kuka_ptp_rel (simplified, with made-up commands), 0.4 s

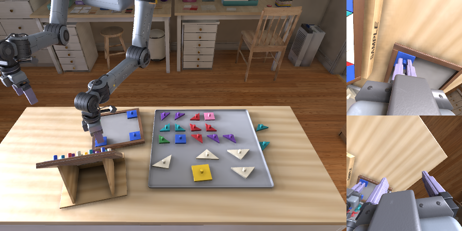R joints 35 -10 -20 74 10 -110 22, 581 -50 209, 0 0 -100, -16 -99 0, 94. L joints 17 0 -1 76 8 -93 -48, 533 252 43, 0 0 -100, -65 -76 0, 12. Torso joints 644. Camera 952 838 788, -64 -34 -69, -45 89 -1

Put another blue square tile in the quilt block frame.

L: PTP_REL {A1 0.12, A2 0.03, A3 0.08, A4 -0.17, A5 -0.04, A6 0.00, A7 -0.05}
L: GRIP(26.7)
